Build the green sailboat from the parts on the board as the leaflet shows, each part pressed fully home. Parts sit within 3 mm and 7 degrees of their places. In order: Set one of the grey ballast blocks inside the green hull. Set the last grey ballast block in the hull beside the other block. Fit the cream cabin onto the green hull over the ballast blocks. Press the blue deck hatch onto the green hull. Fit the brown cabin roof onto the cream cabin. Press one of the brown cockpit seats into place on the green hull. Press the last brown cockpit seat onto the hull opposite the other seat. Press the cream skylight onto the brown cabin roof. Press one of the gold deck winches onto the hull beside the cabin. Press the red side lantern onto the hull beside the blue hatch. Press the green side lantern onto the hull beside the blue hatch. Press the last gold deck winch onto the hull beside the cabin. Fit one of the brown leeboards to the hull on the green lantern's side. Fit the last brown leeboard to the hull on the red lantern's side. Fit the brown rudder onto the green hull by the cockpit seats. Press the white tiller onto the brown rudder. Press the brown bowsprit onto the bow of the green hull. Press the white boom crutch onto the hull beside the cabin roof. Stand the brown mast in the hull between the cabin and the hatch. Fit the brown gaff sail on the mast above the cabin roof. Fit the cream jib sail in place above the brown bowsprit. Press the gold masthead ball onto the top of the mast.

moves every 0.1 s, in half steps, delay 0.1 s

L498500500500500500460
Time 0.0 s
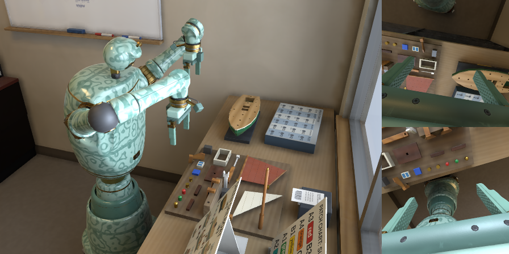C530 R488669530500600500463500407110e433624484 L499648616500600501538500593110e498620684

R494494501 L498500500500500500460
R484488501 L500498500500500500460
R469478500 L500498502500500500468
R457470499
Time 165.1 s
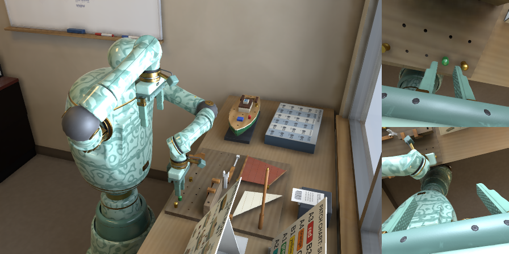C530 R468632499500600500468500405110e429608446 L485724515498600500467499406029e514671583

hold
L500508500
L498518500
L498528500
L500532502
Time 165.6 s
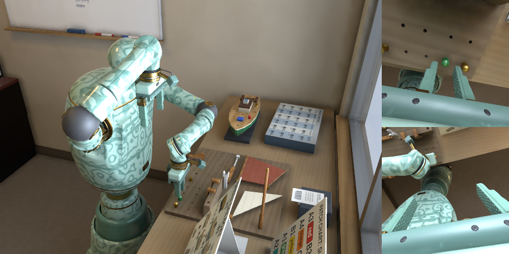C530 R468632499500600500468500405110e429608446 L485727515498600500467499406029e514673583

L500530502
L500524500
L500518500
L500512502
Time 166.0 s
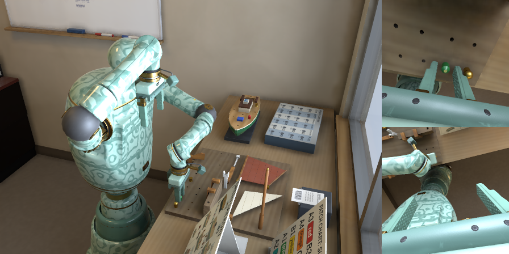C530 R468632499500600500468500405110e429608446 L485733515498600500467499406029e513676584

hold
hold
L498498500500500500471
hold
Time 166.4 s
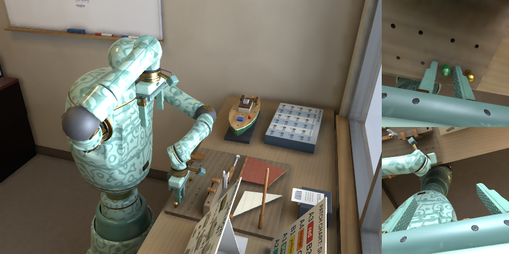C530 R468632499500600500468500405110e429608446 L485734516498600500467499406029e513676584

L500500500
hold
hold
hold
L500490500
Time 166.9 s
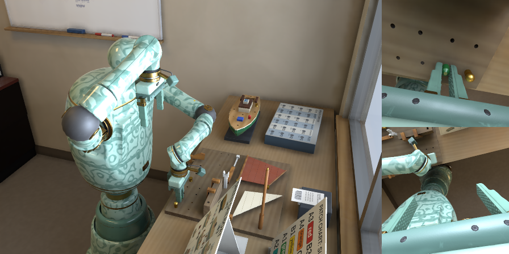C530 R468632499500600500468500405110e429608446 L485734515498600500467499406013e513676584

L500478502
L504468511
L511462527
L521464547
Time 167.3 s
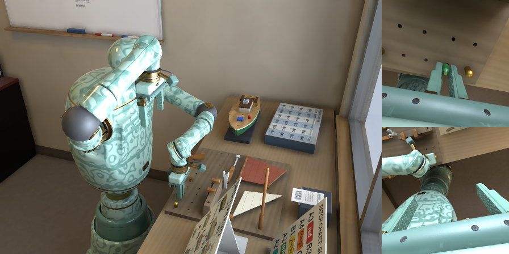C530 R468632499500600500468501405110e429608446 L486729517498600499467499406014e514674584

L531468566
L538470583e536488583
L542470592
L545472597
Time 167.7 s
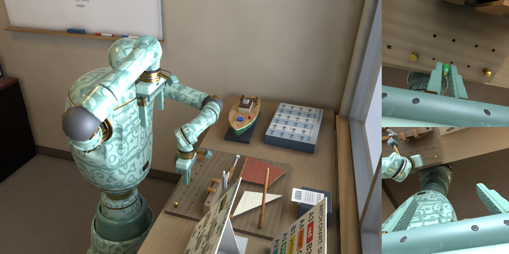C530 R468632499500600501468501405110e429608446 L494722534498600499467498406014e522670602

L545476599
L547478601
L547478601
L547478601502498500500
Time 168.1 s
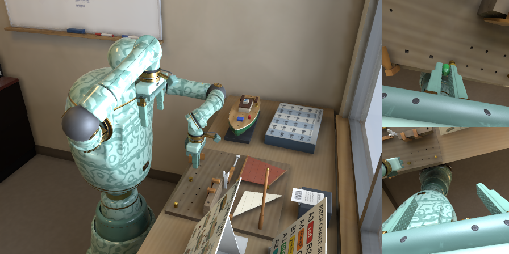C530 R468632499500600501468501405110e429608446 L503718551499600499467499406013e526666619

L547480601
L545480601
L547482601
L547482601
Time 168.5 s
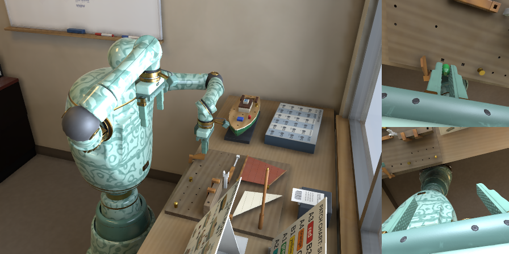C530 R468632499500600501468501405110e429608446 L513714572499600499468499405013e524661642

L547484601
L547484601
L547486599
L547486599
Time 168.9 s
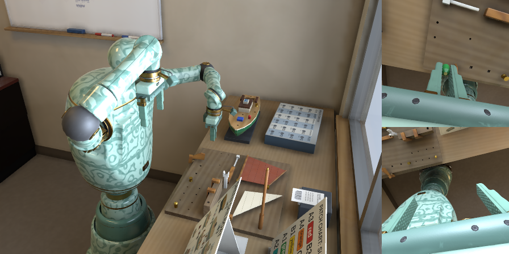C530 R468632499500600501468501405110e429608446 L523710593499600499468499405013e515657664

L545486601
L547486601
L547488599
L547490601
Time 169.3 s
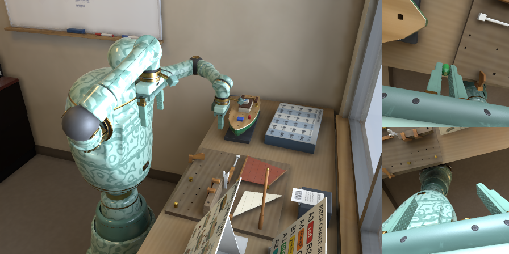C530 R468632499500600500468501405110e429608446 L534707616499600499468499405013e500654681

L545492599
L544494595
L541496588
L537498577
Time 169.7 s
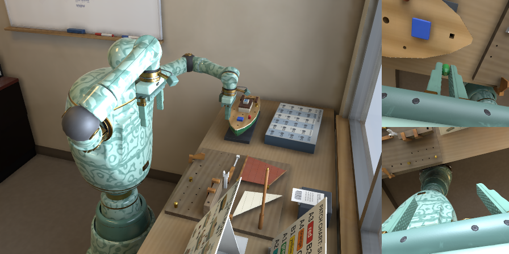C530 R468632499500600500468501405110e429608446 L544706636499600499468499405013e492653687

L531500568
L525504556
L519506545
L514510529
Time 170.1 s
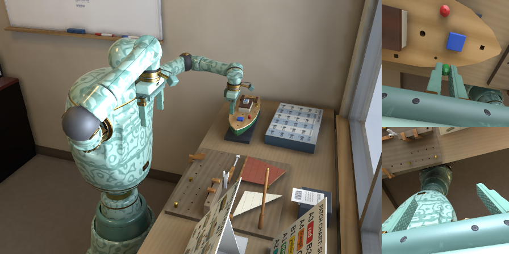C530 R468632499500600500468500405110e429608446 L549707647499600500468499405013e490653689

L509510518
L503506507
L500502502
hold
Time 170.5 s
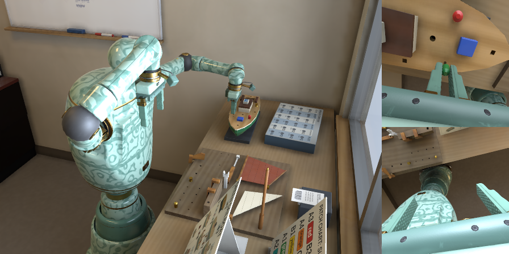C530 R468632499500600500468500405110e429608446 L551709650499600500468500405013e489653689

hold
L500502500
L500506502500498500500
L500510502
L498510502
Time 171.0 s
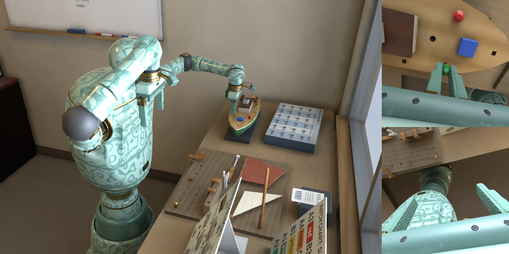C530 R468632499500600500468500405110e429608446 L551710651499600500469500405013e489653689

L498510500
L500510500
L500510500
L500510500
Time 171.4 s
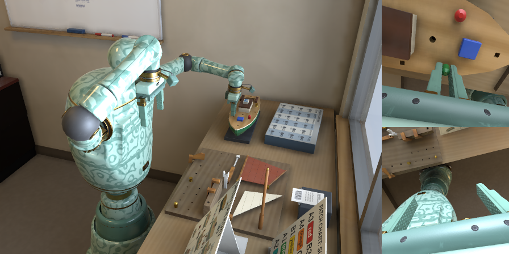C530 R468632499500600500468500405110e429608446 L551712651499600500469500405013e489654689

L500508500
hold
hold
L498506500
L498510500
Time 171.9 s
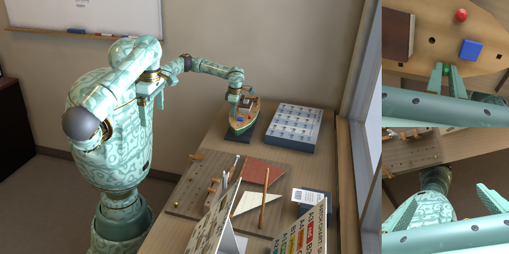C530 R468632499500600500468500405110e429608446 L551713651499600500469500405013e489654689

L500516500
L500520500
L500520500
L500518500
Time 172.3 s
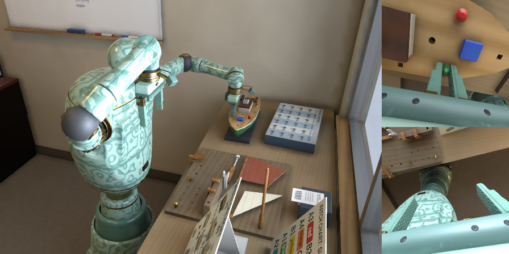C530 R468632499500600500468501405110e429608446 L551714651499600500469500405013e489654689

L500508500
L500500500498500500500
L500498500
hold
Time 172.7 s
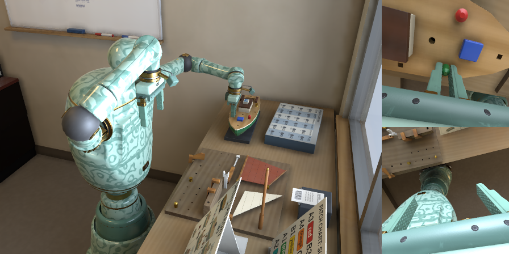C530 R468632499500600500468500405110e429608446 L551714651499600499469499405013e489654689

hold
L500496500500500500510
L500496500500500500509
L498498500
L498500500
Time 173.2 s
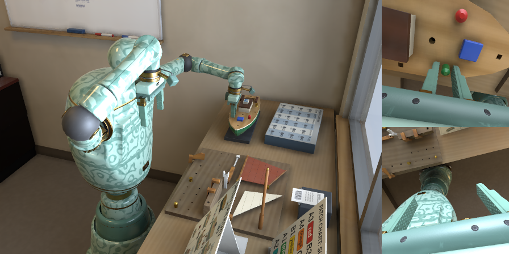C530 R468632499500600500468500405110e429608446 L551713651499600500469500405022e489654689

hold
hold
L500486500
L498474498
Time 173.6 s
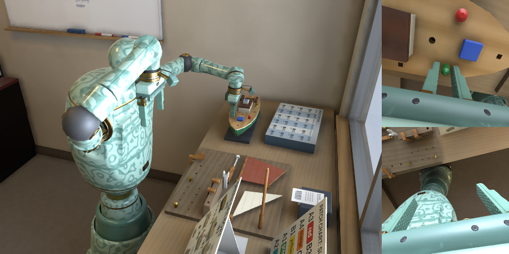C530 R468632499500600500468500405110e429608446 L551713651499600500469499405022e489654689

L493464484500502500500
L484464468500506502500
L471474441501510504500
L461486421501512506500
